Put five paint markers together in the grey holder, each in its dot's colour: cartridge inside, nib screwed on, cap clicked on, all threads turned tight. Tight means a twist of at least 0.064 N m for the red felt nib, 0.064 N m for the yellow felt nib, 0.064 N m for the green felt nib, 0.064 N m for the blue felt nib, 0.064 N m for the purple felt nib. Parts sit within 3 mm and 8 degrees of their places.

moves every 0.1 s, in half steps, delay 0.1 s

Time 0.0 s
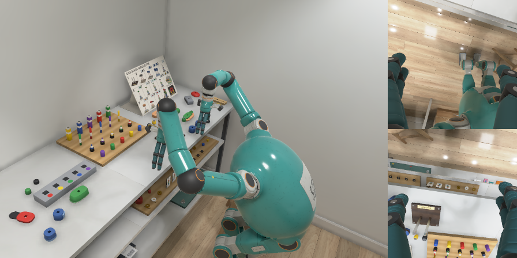C533 R535718597501600500468500405126t500425646i512574647m488574647e565682661 L490710518500600500531500595126t500575645i512426647m488426647e517687457

hold
R500496500 L500496500
R500488500e487506500 L501488498e499492502
R501478498e478504498 L503478500e500482500
R501468498e481492498 L500468500e503468500
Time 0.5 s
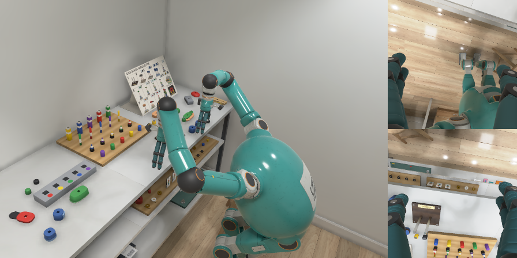C533 R535715597500600500468500405126t500425646i512574647m488574647e562682661 L490708518500600500531500595126t500575645i512426647m488426647e517685457

R502460501e485482496 L500458500e504460501
R502452501502500501500e487476494 L502450501e505456504
R500446500e489472491 L502446501500500503500e509450505
R501452498e493470492 L500452500e509454502
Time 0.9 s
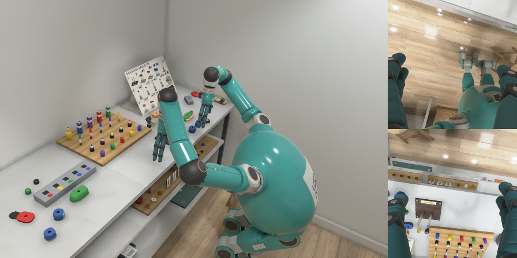C533 R536704597500600501468500405126t500425646i512574647m488574647e560677660 L490697518499600500531500595126t500575645i512426647m488426647e518675458

R501458498e498470496 L501458498e507458501
R500460500e498470496 L501460498e506458502
R500460500e500470497 L500460500e504460501
R500460500e500468497 L500458500e504458501
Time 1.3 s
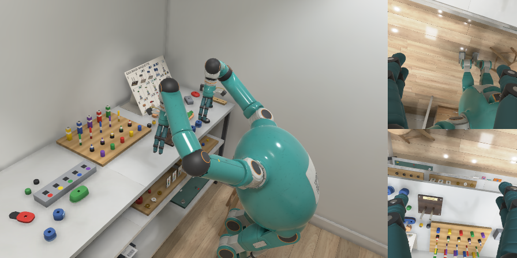C533 R536695597500600501468501405126t500425646i512574647m488574647e559670659 L490687518498600500531500595126t500575645i512426647m488426647e520666458

R500456500499500502500e502464497 L500456500e506456502
R500454500e504462495 L503454500e507454501
R501456498e504460495 L503456500e507456501
R501456498502500501500e505460494 L501456498e507456501
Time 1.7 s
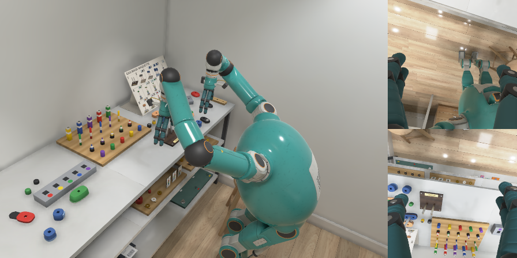C533 R536685597499600500468500405126t500425646i512574647m488574647e560662658 L491677518498600500531500595126t500575645i512426647m488426647e521655459

R501458498e507460495 L500456500502500501500e507458501
R503458500e509460495 L500458500e507458501
R502460501e511462496 L501460498e506460502
R500462500e512462494 L503460500e508460503
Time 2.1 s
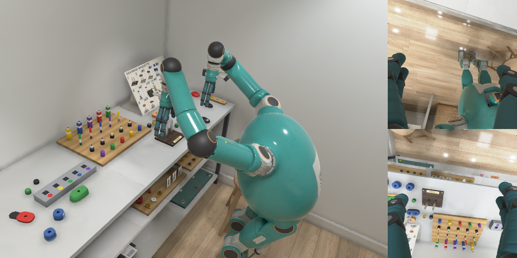C533 R536675597499600501468500405126t500425646i512574647m488574647e562653656 L491668517498600501531500595126t500575645i512426647m488426647e523646459

R500462500e513462493 L502462501e508460503
R500462500e518460494 L500462500e509460505
R498464499e521462493 L497464500e511460506
R497476500e522468492 L496476502498500499500e507470508
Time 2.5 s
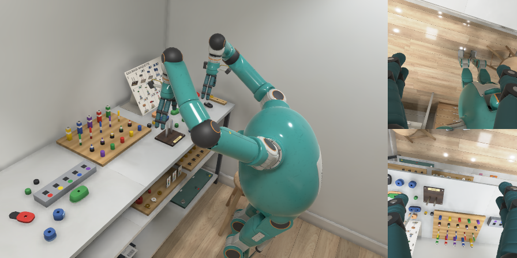C533 R536667596499600501468500405126t500425646i512574647m488574647e565645655 L491659518498600501531500595126t500575645i512426647m488426647e525637460

R496484502498500499500e525474494 L494486501e511474506
R493498502498500496500e512490497 L493500502500500497500
R493506502 L493508502
R496506502
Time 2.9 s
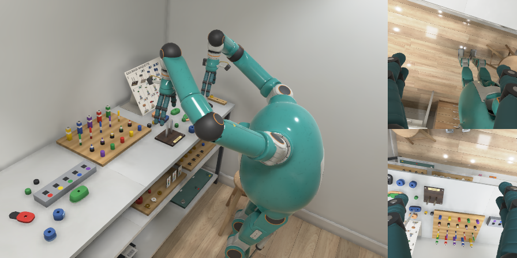C533 R535667597502600500468500405126t500425646i512574647m488574647e568642654 L490660518501600500531500595126t500575645i512426647m488426647e525635462

hold
L506492499
hold
B500500499
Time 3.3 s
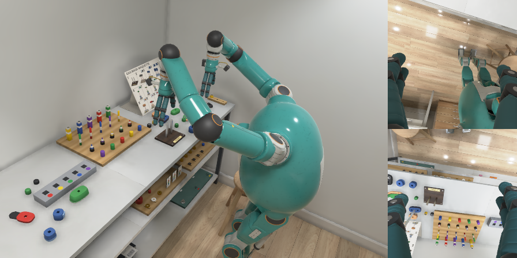C533 R535666597501600500468500405126t500425646i512574647m488574647e568642654 L490659518500600500531500595126t500575645i512426647m488426647e525635461

B500501495
B501503489
B501505482
B502507476
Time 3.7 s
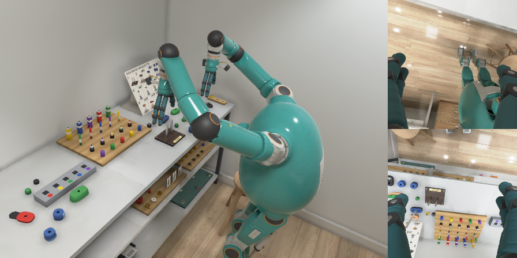C533 R536666599501600500465500406126t500425646i512574647m488574647e571642654 L488659521500600500534500594126t500575645i512426647m488426647e522635463

B502508471
B502509465
B503511459
B504512454
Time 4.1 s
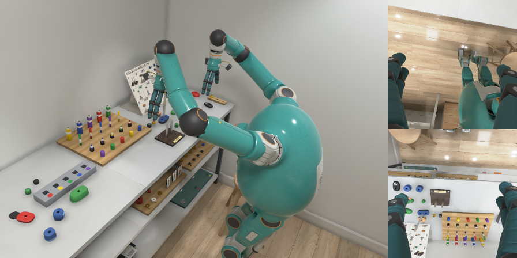C533 R540666603501600500456500410126t500425646i512574647m488574647e580642655 L484658531500600500544500590126t500575645i512426647m488426647e511635470

B504513450
B504515445
B504516441
B505517436
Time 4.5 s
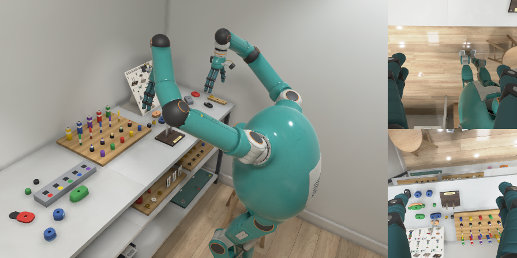C533 R546666609500600500441500419126t500425646i512574647m488574647e595642654 L479659548500600500558500581126t500575645i512426647m488426647e496635483

B505518432
B505519429
B506519426
B507520423
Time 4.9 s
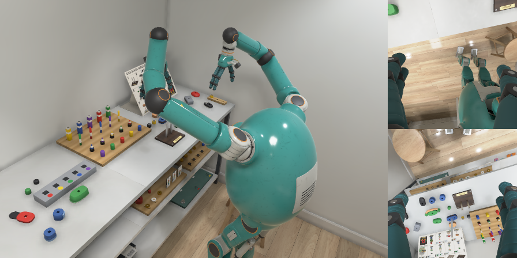C533 R556666615500600500425500434126t500425646i512574647m488574647e613642649 L477658570500600500574500567126t500575645i512426647m488426647e480635503

B507521421
B506522419
B506522418
B507522417
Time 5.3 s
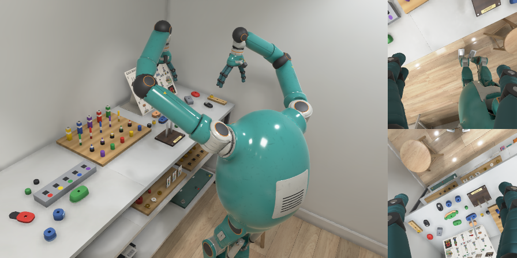C533 R569666620500600500411500454126t500425646i512574647m488574647e632642638 L481658595500600500589500547126t500575645i512426647m488426647e467635530

B507522416
B507522415
B507522416
B507522417
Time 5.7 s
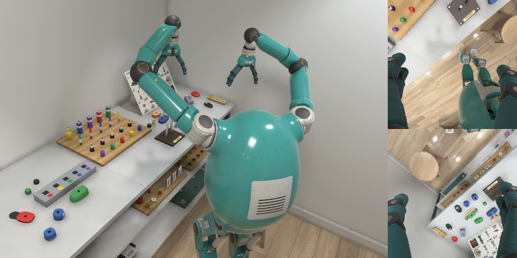C533 R583666621500600500402500479126t500425646i512574647m488574647e649642622 L491658620500600500598500522126t500575645i512426647m488426647e461635560

B507521418
B506521420
B506521422
B506520424
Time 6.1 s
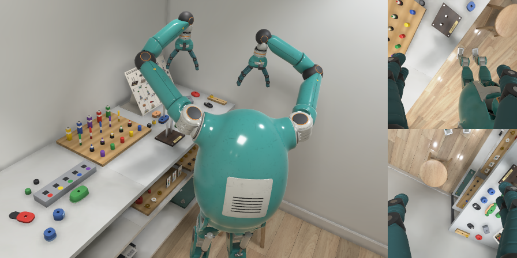C533 R596666619500600500400500503126t500425646i512574647m488574647e660642604 L507658640500600500600500497126t500575645i512426647m488426647e463635590

B506519427
B506519430
B505518433
B505516438
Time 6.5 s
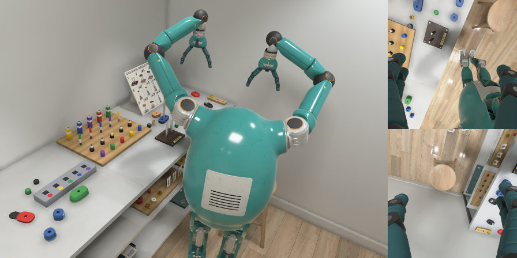C533 R607666615500600500403500525126t500425646i512574647m488574647e666642586 L525658655500600500597500476126t500575645i512426647m488426647e471635615

B504515442
B504514446
B503513451
B503512456
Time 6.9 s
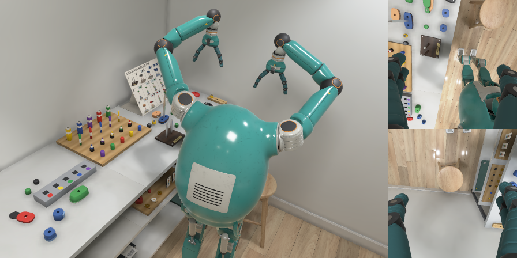C533 R614666610500600500409500541126t500425646i512574647m488574647e668642571 L540658663500600500592500460126t500575645i512426647m488426647e480635633

B503510462
B503509467
B502508473
B501506478
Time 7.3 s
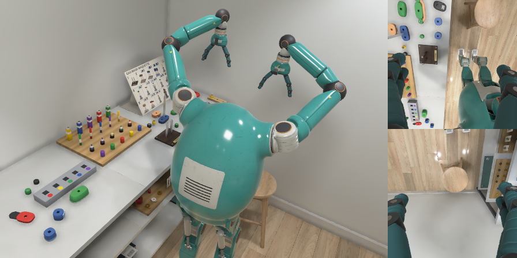C533 R618666606500600500413500550126t500425646i512574647m488574647e668642562 L550658667500600500587500451126t500575645i512426647m488426647e488635643

B501504484
B501502490
hold
hold
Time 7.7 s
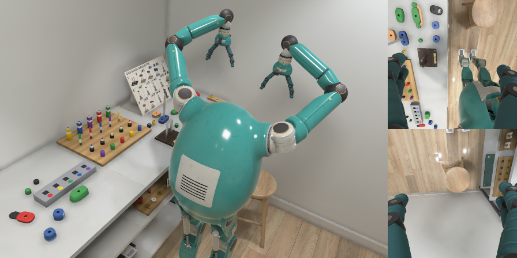C533 R620666605500600500415500553126t500425646i512574647m488574647e668642559 L554658667500600500585500448126t500575645i512426647m488426647e490635646

hold
hold
hold
L500502503500498500500
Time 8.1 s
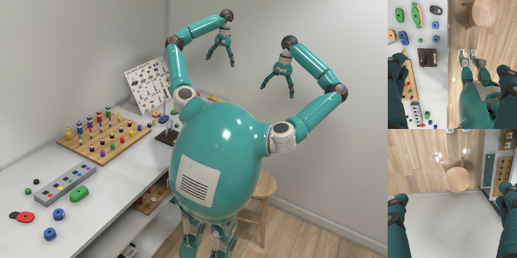C533 R620666605500600500415500553126t500425646i512574647m488574647e668642559 L553658667500600500585500448126t500575645i512426647m488426647e490635646

L500506503498496499500
L499510504498494499500
L497514508498492499500e497516508
L497520510497488498500e498520512
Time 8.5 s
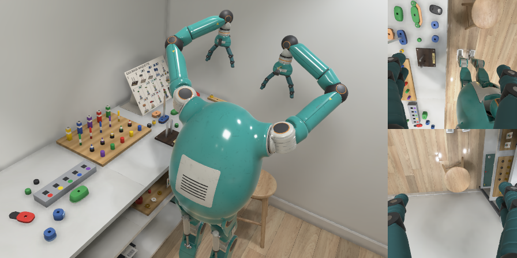C533 R620666605500600500415500553126t500425646i512574647m488574647e668641559 L553661669502600499588498453126t500575645i512426647m488426647e490636647

L497524513494484498500e495520509
L496526515494482498500e494524511
L494528513495480496500e491526511
L493536515495478496500e487536513
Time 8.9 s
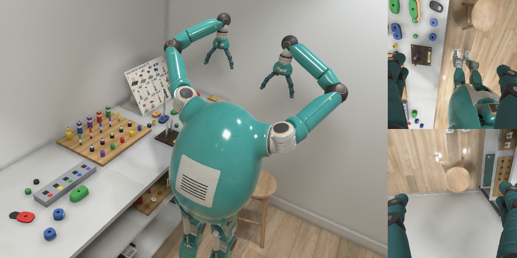C533 R620666605500600499415500553126t500425646i512574647m488574647e668642560 L552667671504600495593495464126t500575645i512426647m488426647e488642649

L489536517492474497500e484536510
L487542520491470498500e483538509
L485544522492468497500e481538508
L484546520492466497500e477544507
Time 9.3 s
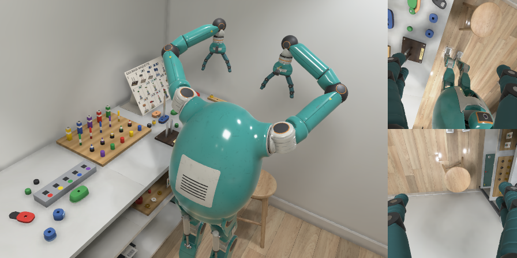C533 R620666605500600500415500553126t500425646i512574647m488574647e668641559 L550675675508599491599491486126t500575645i512426647m488426647e484650651

L478548521491464498500e475546506
L474552523490460500500e472548503
L470550522491458498500e472542500
L468554521490456500500e465546495
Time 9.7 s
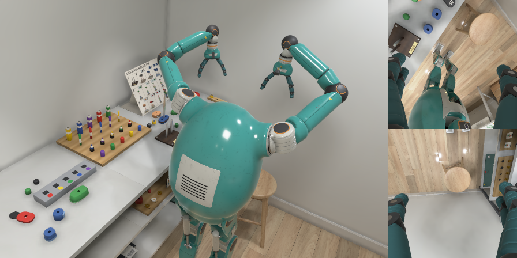C533 R620666605500600500415500553126t500425646i512574647m488574647e668642559 L544687680513598487598490516126t500575645i512426647m488426647e479660652

L464554520490452500500e467544494
L458556520490450503500e465544493
L454552519490450503500e462540487
L452556518490448503500e463542486
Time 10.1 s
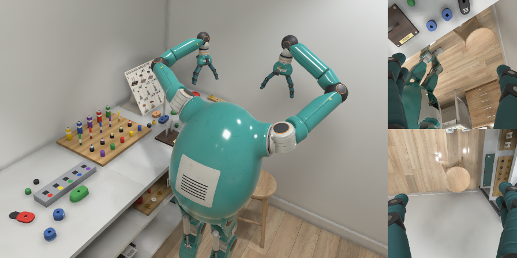C533 R620666605500600499415500553126t500425646i512574647m488574647e668642560 L534700685518597485582494557126t500575645i512426647m488426647e471670650

L448548517492446504500e459536480
L443550514492446507500e459532478
L440550511494446508500e459530478
L437544511494446508500e458524472
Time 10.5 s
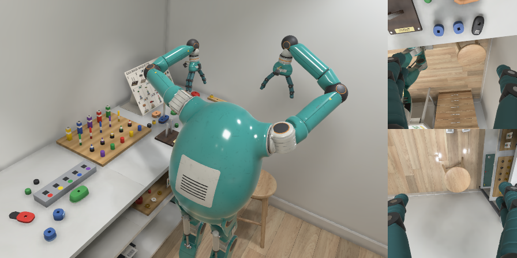C533 R620666605500600500415500553126t500425646i512574647m488574647e668642559 L523710688519597487556500583126t500575645i512426647m488426647e461677645

L436542510494446508500e461522472
L433534508495446509500e459514468
L433540503496446512500e462514470
L433530503498446512500e462508467
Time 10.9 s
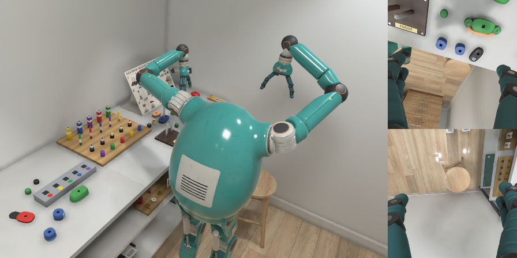C533 R620666605500600500415500553126t500425646i512574647m488574647e668642559 L508719689518598491517506598126t500575645i512426647m488426647e453681638

L433526503498448512500e465504467
L435522502498450512500e470498471
L437520499500452513500e473498473
L438514497503454512500e471496469
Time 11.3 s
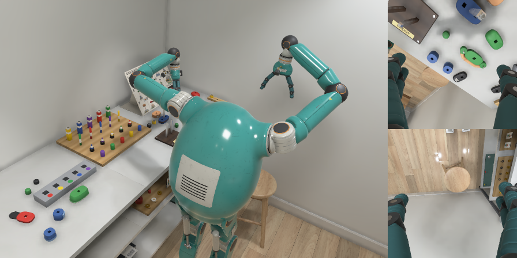C533 R620666605500600499415500553126t500425646i512574647m488574647e668642560 L493724690511599496478506597126t500575645i512426647m488426647e446681632

L441510497503456512500e476490473
L444508496503458512500
L448508497504460511500
L453502498504462511500
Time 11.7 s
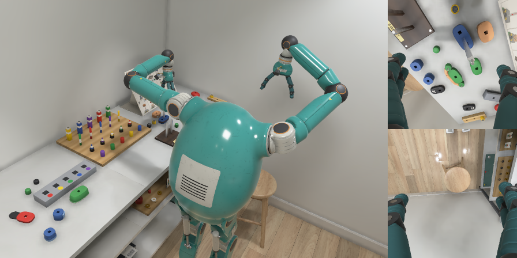C533 R620666605500600499415500553126t500425646i512574647m488574647e668642560 L480726689503600501447501585126t500575645i512426647m488426647e440679625

L456502498504466511500e485484480
L458500498504468511500e485482483
L464498497505470509500e491482485
Re500498497 L470500496505474509500e491484485
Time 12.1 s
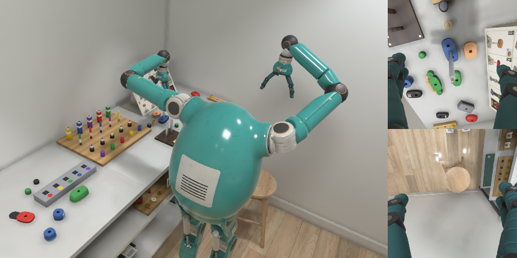C533 R620665605500600500415500553126t500425646i512574647m488574647e668641559 L470725689494600505426492567126t500575645i512426647m488426647e438676621

L471498498507476508500e494484488
L474500497504480508500e495490491
L480494499503482505500e496490492
L483496499505484504500e496488492
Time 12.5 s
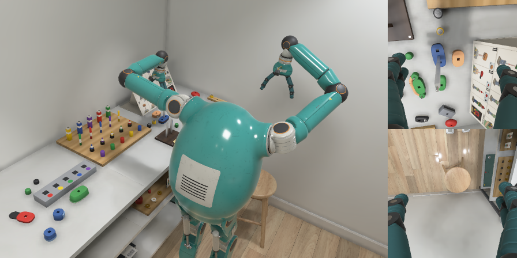C533 R620666605500600500415500553126t500425646i512574647m488574647e668641559 L465725688489599507418487556126t500575645i512426647m488426647e436673619

L484500498503486505500e496490492
L488496498502490504500e500490497
L492496501502492504500e500492497
L494500501
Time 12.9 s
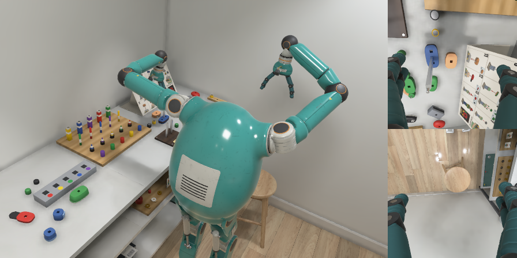C533 R620666605500600499415500553126t500425646i512574647m488574647e668641559 L462725688485599508414483548126t500575645i512426647m488426647e436671618

L497500500502498501500
hold
hold
hold
L482500496t500492500i500509500m500509500
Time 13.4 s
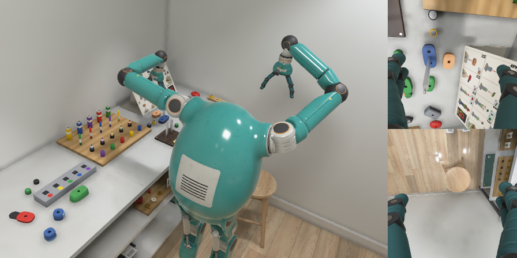C533 R620666605500600500415500553126t500425646i512574647m488574647e668641559 L462725688484598508414482547126t500575645i512426647m488426647e436671618

L461502494t500488500i500512500m500512500
L433504490t500489500i500511500m500511500
L416504487t500491499i500511499m500511499
L406506484t500493500i500511500m500511500
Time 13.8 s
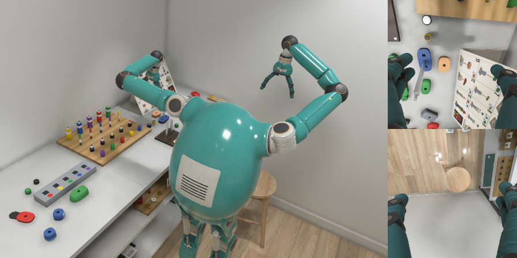C533 R620666605500600500415500553126t500425646i512574647m488574647e668641559 L451725686485598508414483547108t500563646i512438647m488438647e432678612

L401506483500500500500t500494500i500511500m500511500
L398506480t500494500i500512500m500512500
L399506479500500500500t500493500i500512500m500512500
L399508476t500493500i500512500m500512500
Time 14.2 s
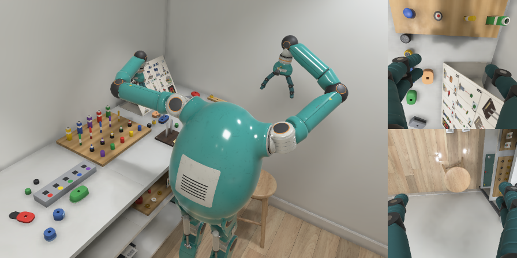C533 R620666605500600500415500553126t500425646i512574647m488574647e668641559 L429726682485599508413483547086t500556646i512452647m488452647e428684604

L399510476t500492500i500512500m500512500
L400510474t500491500i500512500m500512500
L403510471t500491500i500512500m500512500
L404510467t500491500i500506500m500506500
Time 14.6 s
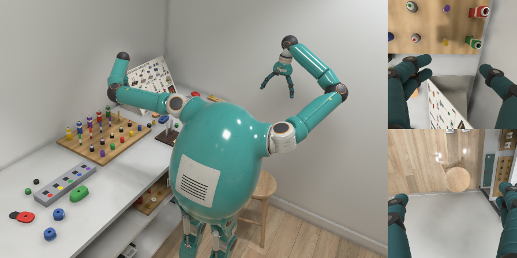C533 R620666605500600500415500553126t500425646i512574647m488574647e668641559 L407728676485599508413483547063t500546646i512466647m488466647e426685599

L406512464t500490500i500505500m500505500
L410514462t500488500i500504500m500504500
L419514461t500488500
L439512467500498500500t500496499i500504499m500504499
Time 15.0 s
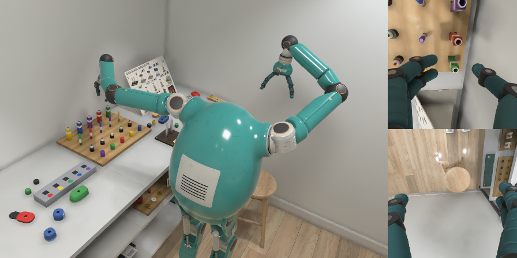C533 R620666605500600500415500553126t500425646i512574647m488574647e668641559 L386731667485599508413483547044t500534646i512472647m488472647e425685595

L460508476t500489497i500510498m500510498
L479504488t500497499i500502499m500502499
Lt500491498i500505499m500505499
Lt500502501i500495501m500495501
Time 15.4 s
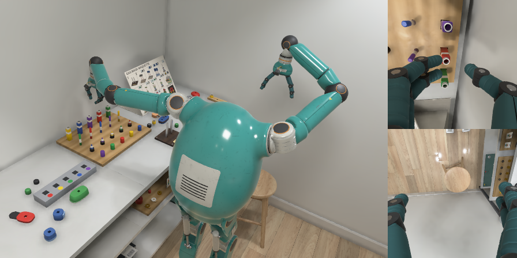C533 R620666605500600500415500553126t500425646i512574647m488574647e668641559 L378732663485599508413483547030t500525644i512478645m488478645e425685595

hold
L502500501t500503502i500498501m500498501
L503496505t500500501
L508494512500502500500
